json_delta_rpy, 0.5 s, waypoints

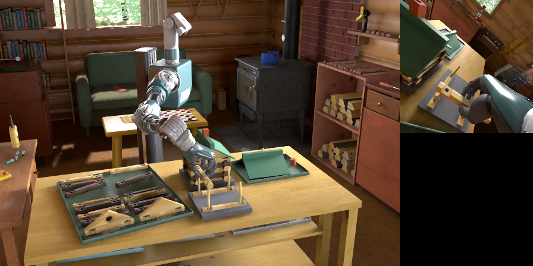R 432 -661 134, 1 1 -100, 81 59 1, 17, tips 15 30 124, 24 62 125, 6 62 125, -10 43 56, -22 42 51. Base. Camera 911 -2020 810, -32 89 -34, 94 33 -2

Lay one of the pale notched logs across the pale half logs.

{"arm": {"position": {"x": 0.2, "y": 0.9, "z": -7.3}, "rotation": {"roll": -0.6, "pitch": 1.3, "yaw": -0.3}, "grip": 0.03, "thumb": {"thumb_x": 1.3, "thumb_y": 15.6, "thumb_z": -4.4}, "index": {"index_x": -1.3, "index_y": -8.5, "index_z": -2.7}, "middle": {"middle_x": -0.4, "middle_y": -7.6, "middle_z": -2.9}, "ring": {"ring_x": -0.1, "ring_y": 0.2, "ring_z": -0.2}, "little": {"little_x": 0.4, "little_y": 0.0, "little_z": 0.1}}}
